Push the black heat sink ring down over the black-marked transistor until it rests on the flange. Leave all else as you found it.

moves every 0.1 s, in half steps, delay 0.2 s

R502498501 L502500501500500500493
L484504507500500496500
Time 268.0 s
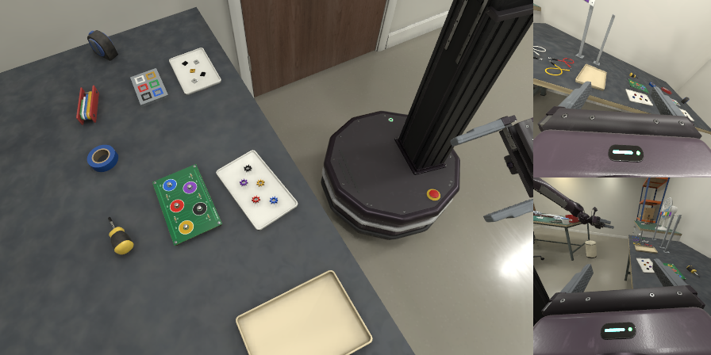C558 R484615441545507411413480454110e512550526 L568619318405507470470462588110e654566398

L459510520500502488482
L434514532499504481500
L418518539499506474484
L412522542500506472500
L412524542500504472489e475524504
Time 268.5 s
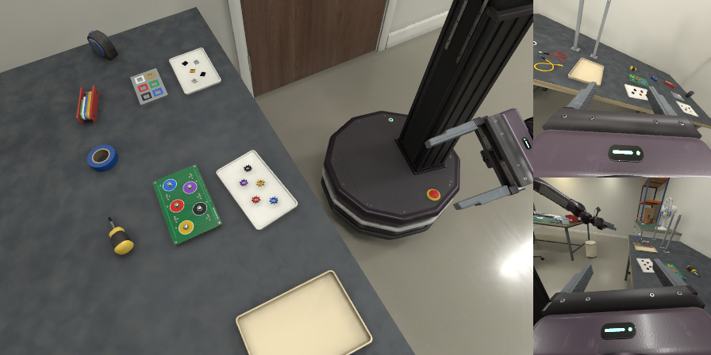C558 R484614441545507411413480454110e512550526 L557621323405517473468466588085e653567400

L413522540500504472500e469528501
L415522541500506472490e464530494
L416524540500506472500e460534489
L416528540500506472489e453538485
L414528539500506472500e455536466
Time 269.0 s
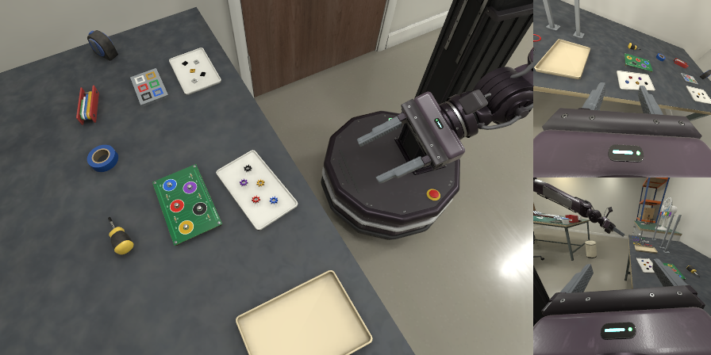C558 R483614441545507411413480454110e512550526 L532628335412542477465476591060e646573400

L415528537500504472490e461530434
L418528536500504472500e458526412
L419532537500506472495e443526406
L418534536501506473500e425524405
L419538534500506472500e407518408
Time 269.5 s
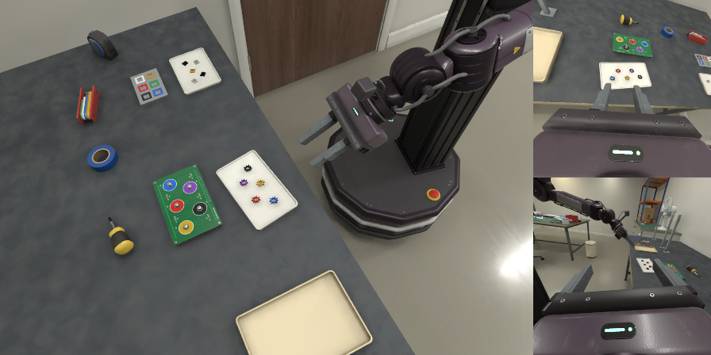C558 R483615441545507411413480454110e512550527 L507636346425563481465486593034e634582387

L422542529500504472500e393516437
L424546528500504472500e385514460
L436546524500506475500e392508476
L455542511499506477500
L474534506500504484500
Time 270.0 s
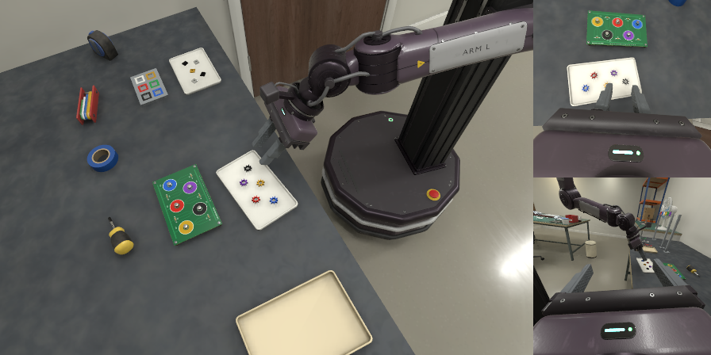C558 R483615441545507411413480454110e512550527 L485649355443581483467496594034e608587367

L486522504500502491500
L495512502
hold
L503500499500500500500
hold
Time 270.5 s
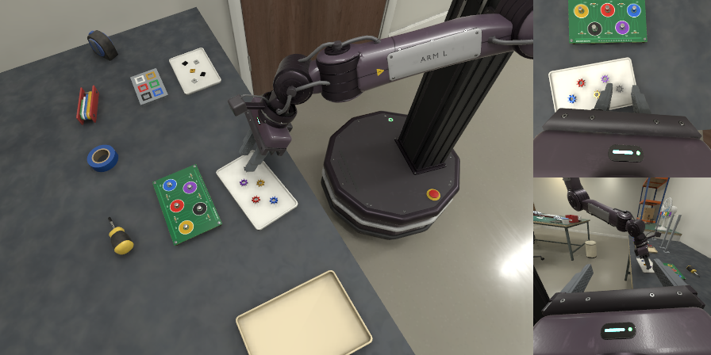C558 R484615441545507411413480454110e512550527 L479656356452586484469500595034e594587366

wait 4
L503496499
hold
hold
L503500499500502500491
L498508495500514500500
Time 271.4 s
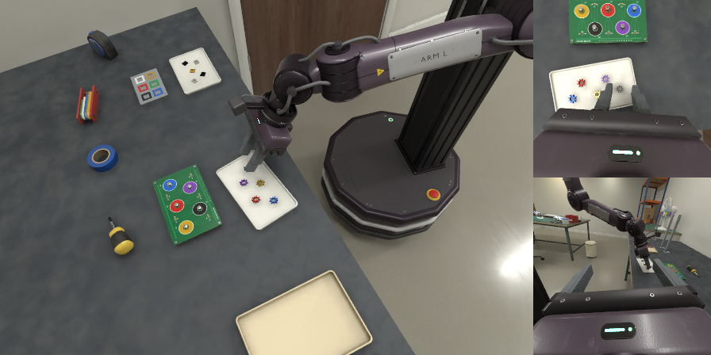C558 R483615441545507411413480454110e512550527 L479656356452586484469500595034e594587366

L495514493500524500500
L497516494501518498500e481492480
L502516497e485492482
L503508499
hold
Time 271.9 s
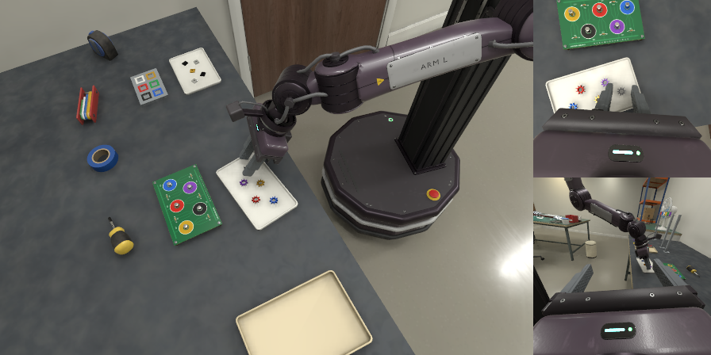C558 R483615441545507411413480454110e512550527 L478659354451587490480500598026e592586364

hold
L502498501500500500475
hold
hold
hold
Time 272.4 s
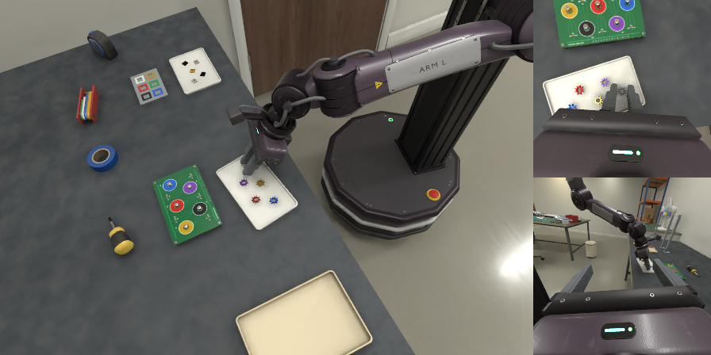C558 R484615441545507411413480454110e512550527 L478660354451587490481500598016e591586363

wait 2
L495478493
L483460481
L468460463
L456470452
L448480445502500501500
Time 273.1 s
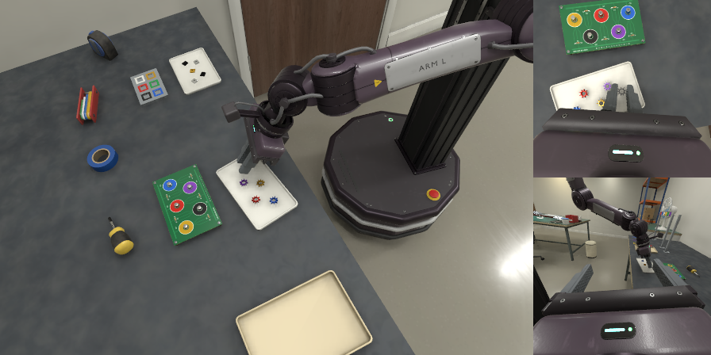C558 R484615441545507411413480454110e512550527 L476656352451587490481500598016e590585362

L459490459
L483496481
hold
L506496501
hold
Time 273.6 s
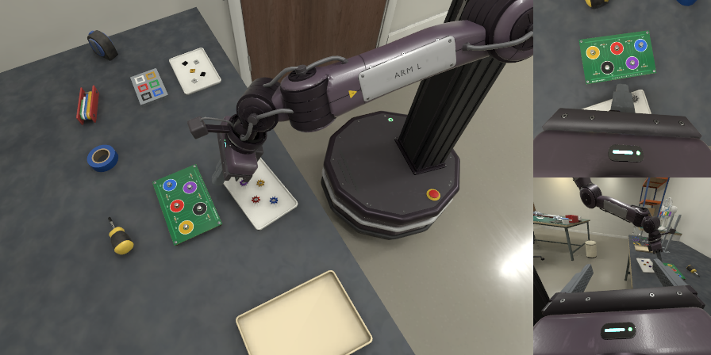C558 R483615441545507411413480454110e512550527 L465652342451587491481499598000e578581359

hold
L504500509500492500510
L507500520500484500512
L510504526500478500500
L511506529499476502517
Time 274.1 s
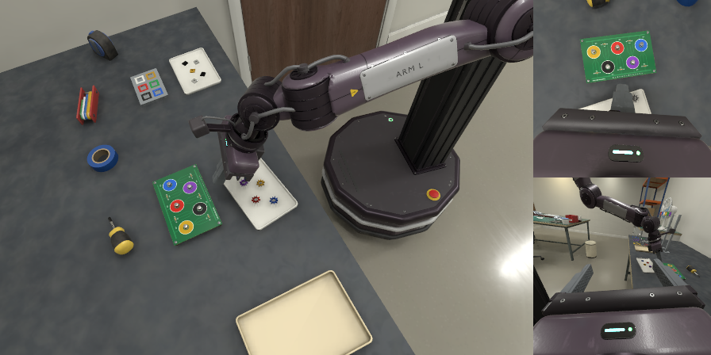C558 R483615441545507411413480454110e512550527 L466652342451587490479499598000e579582359

L511512529499474502500
L509514526500474500503
L507516516498480499500
L504516505498486499500
L502508501500492500500
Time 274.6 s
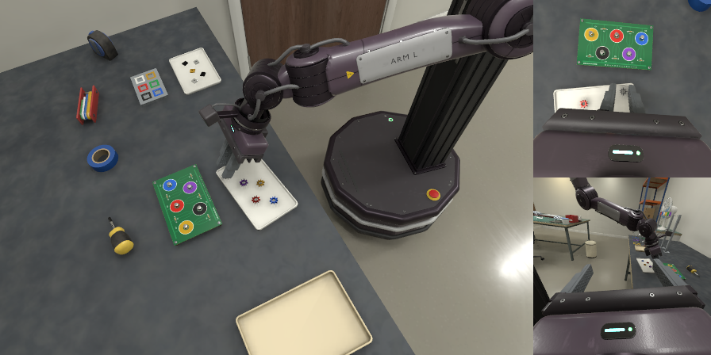C558 R484615441545507411413480454110e512550527 L468654350455587479457499590022e581584364

hold
hold
hold
hold
L499506497
L496514495
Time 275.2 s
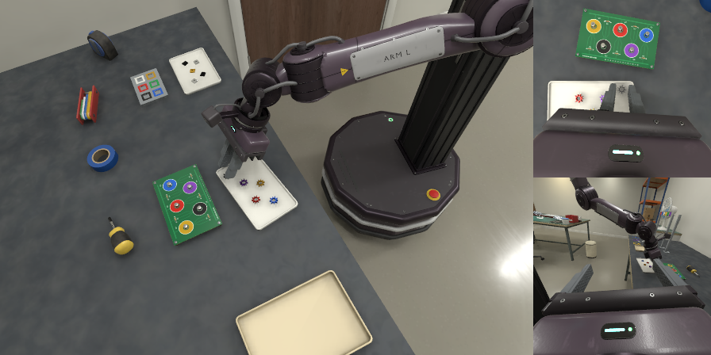C558 R484615441545507411413480454110e512550527 L468657351457587475451500587022e580584365

L498514496
L501512498
L503506499
hold
hold
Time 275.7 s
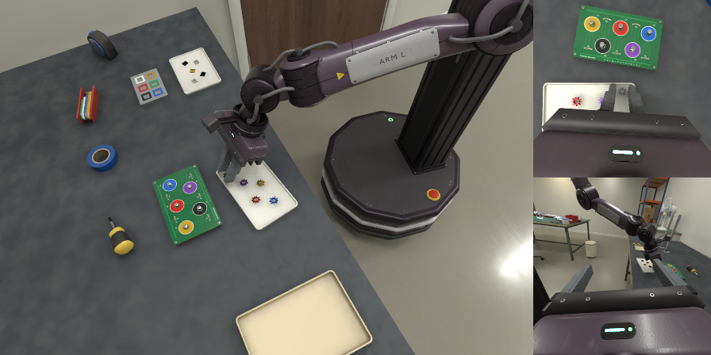C558 R483615441545507411413480454110e512550527 L467660350457587476451500587022e578584365

L503498499499500502478
hold
hold
hold
hold
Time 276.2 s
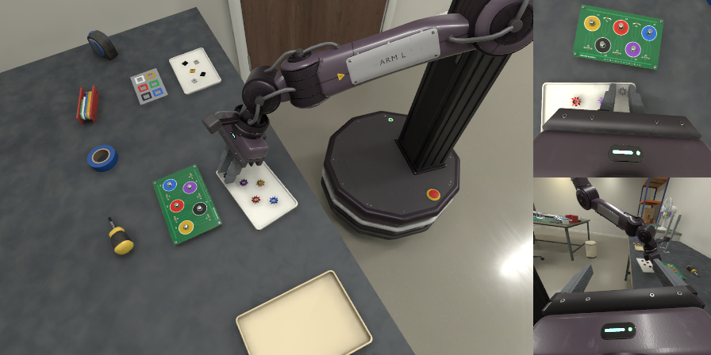C558 R483615441545507411413480454110e512550527 L467660350456586475451500587017e578584365

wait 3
L495478493
L488458481e489496499
L478456462
L469468446
L461486434
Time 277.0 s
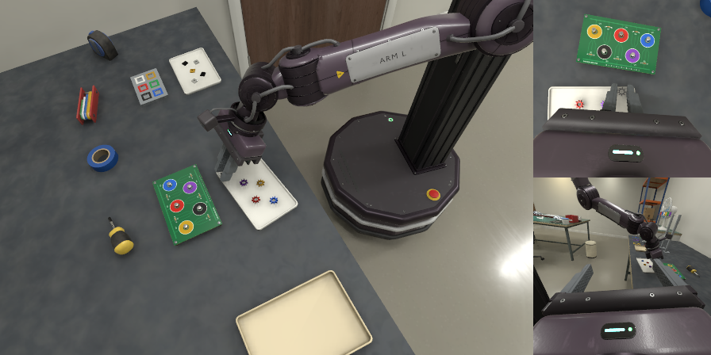C558 R483615441545507411413480454110e512550527 L466656348456586475451500587017e578584365

L460504436
L470514451
L484516468
L494510485
hold
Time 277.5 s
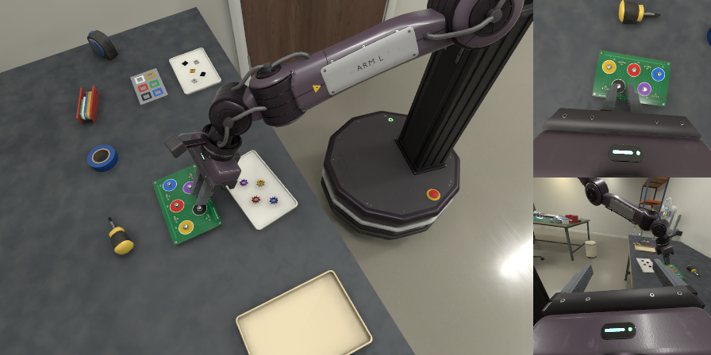C558 R483615441545507411413480454110e512550527 L455654332456586475451500587017e564577362

hold
hold
hold
hold
hold
hold
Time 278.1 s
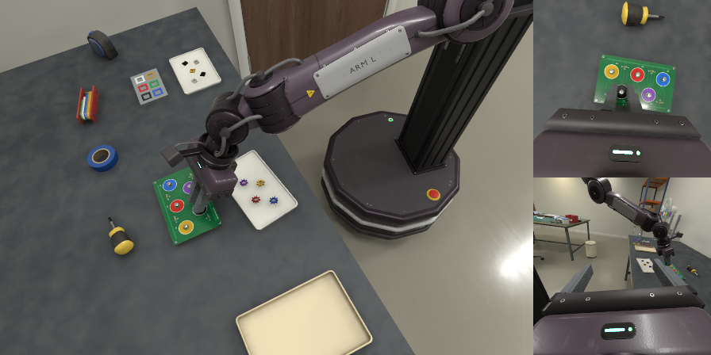C558 R483615441545507411413480454110e512550527 L454656330456586475451500587017e562575362

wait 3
L505496503
hold
hold
L503498499
hold
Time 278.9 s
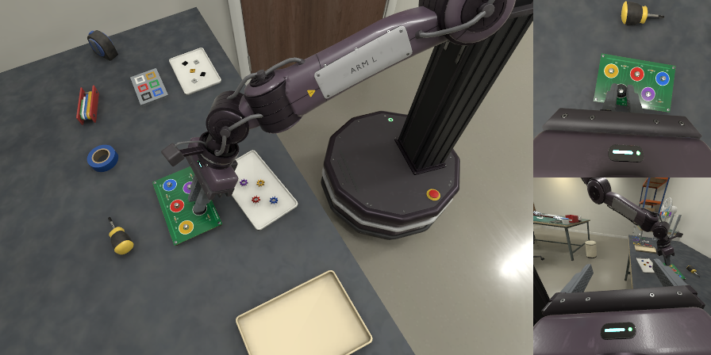C558 R483615441545507411413480454110e512550527 L455655331456586475451500587017e562575362

L503502499
L504508500
L503508502
L503506502
L503506502
L503508502
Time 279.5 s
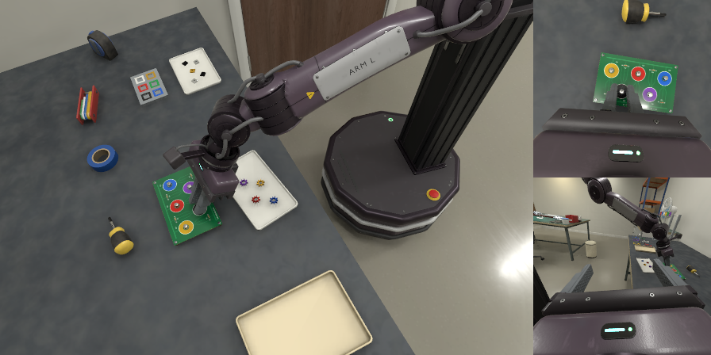C558 R483615441545507411413480454110e512550527 L455657330456586475451500587017e561575362

L504510500
L504512500
L504514500
hold
hold
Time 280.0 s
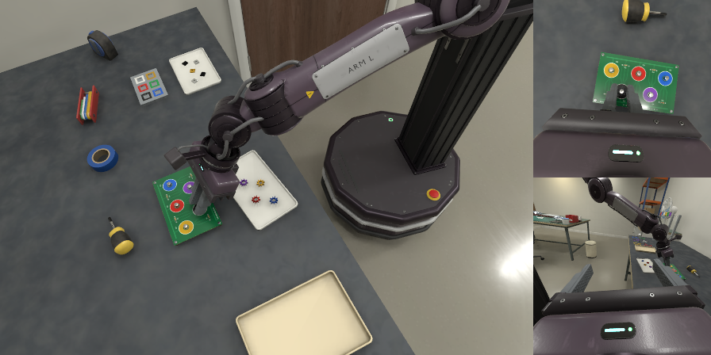C558 R484614441545507411413480454110e512550527 L455658330455586475451500587017e560574362

L504506500
L503500499501500498510
L501498498
hold
hold
hold
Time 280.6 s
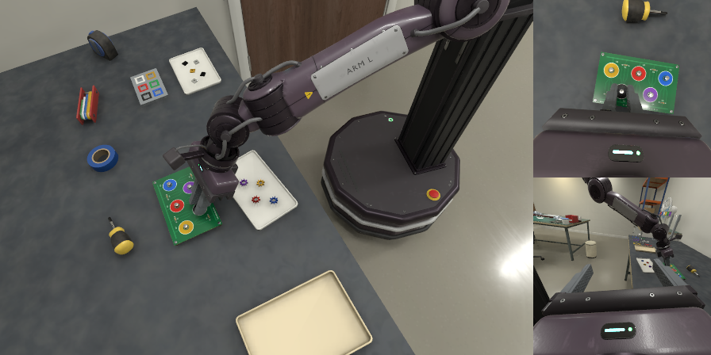C558 R483615441545507411413480454110e512550527 L455658330456586475451501587017e560574362

hold
L504494500
L504486500
L503478499
L503484499
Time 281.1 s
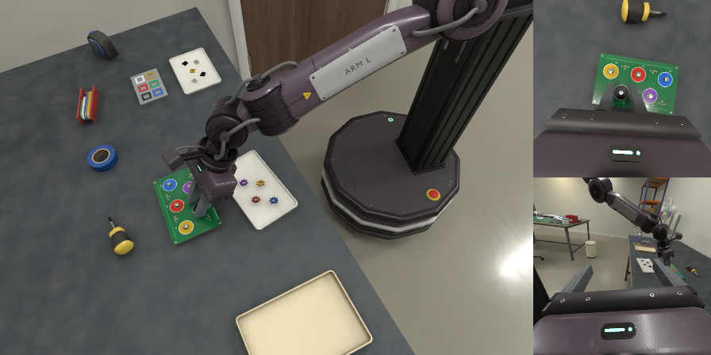C558 R483615441545507411413480454110e512550527 L454658330456586475451500587027e560574362

hold
hold
L502496501500500500474
hold
hold
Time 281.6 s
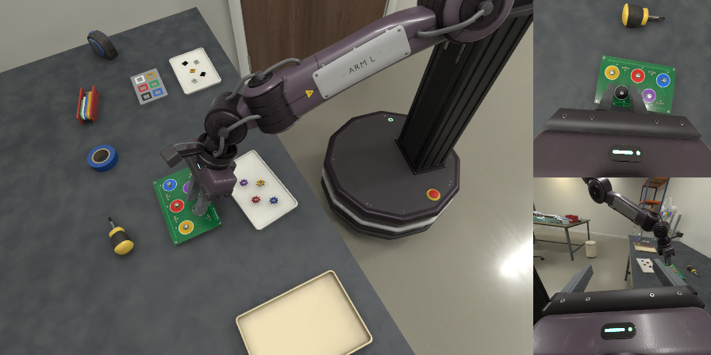C558 R483615441545507411413480454110e512550527 L454655330456586475451500587027e561575361

hold
hold
hold
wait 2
L503502499
L503506499
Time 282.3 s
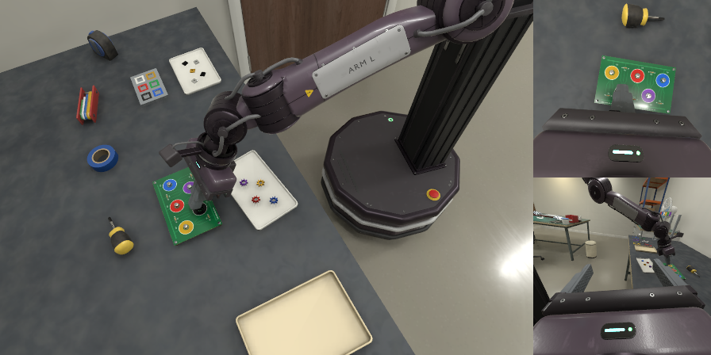C558 R483615441545507411413480454110e512550527 L454655330456586475451500587000e561575361

L503506502
L503504502
L503504502
L503506502
L503508502
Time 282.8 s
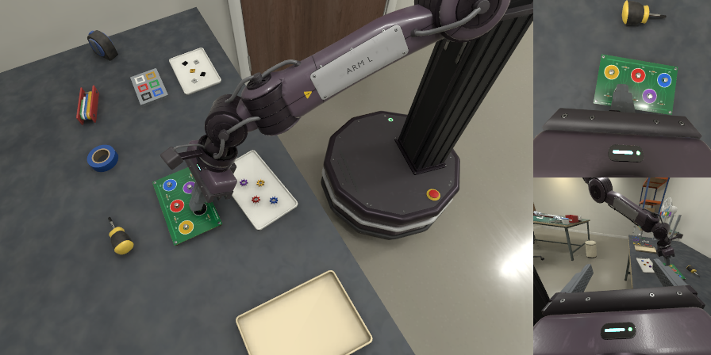C558 R483615441545507411413480454110e512550527 L454657330456586475451500587000e560574362

L503508502
hold
L504506500
hold
hold
L504490500502500501530
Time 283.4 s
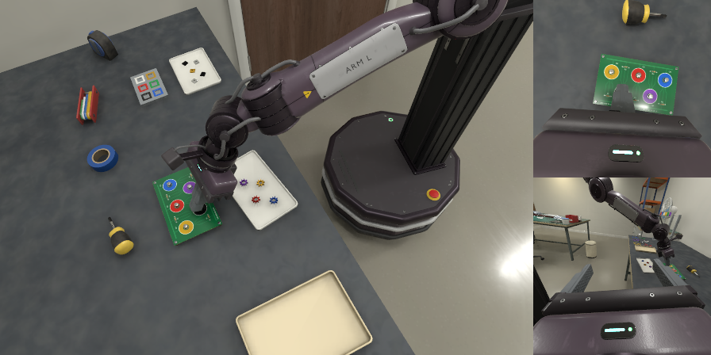C558 R484615441545507411413480454110e512550527 L454657330456586475451500587000e559574362

L506472501503500499540e511508501
L511450504500500500500
L524440514500500500540
L536438518500500500532
L539442520
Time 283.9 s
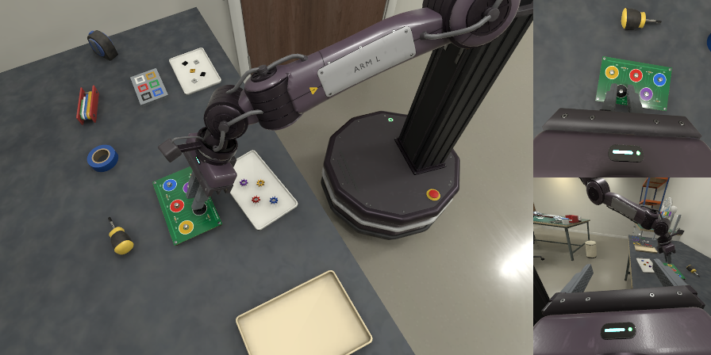C558 R483615441545507411413480454110e512550527 L455650331456586475451500587025e564576361

L533458519
L523472513
L512486507
hold
hold
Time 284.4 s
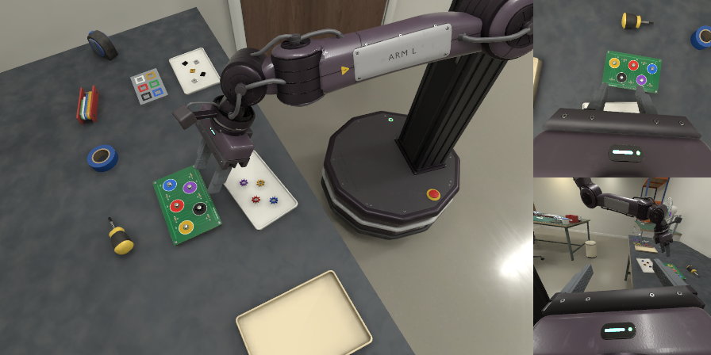C558 R484615441545507411413480454110e512550527 L463639335456586476451500587050e577581360

hold
hold
hold
hold
hold
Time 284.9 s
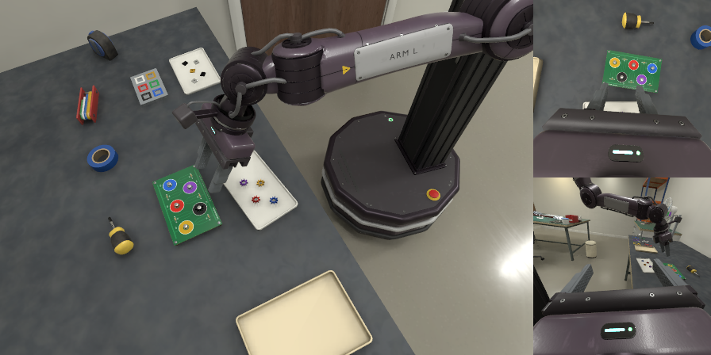C558 R484615441545507411413480454110e512550527 L463639335456587476451500587050e577582360

hold
hold
hold
hold
hold
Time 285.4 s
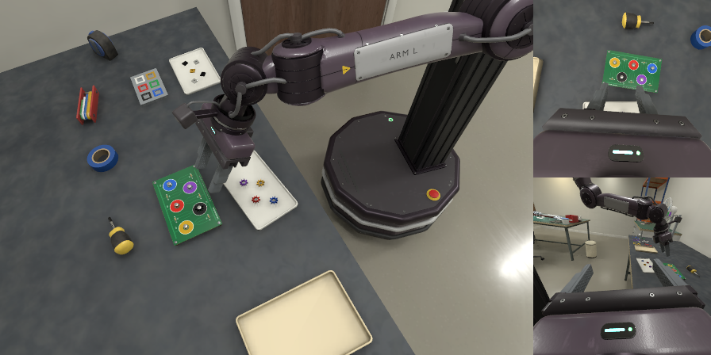C558 R483615441545507411413480454110e512550527 L463639335456587476451500587050e577582360

done
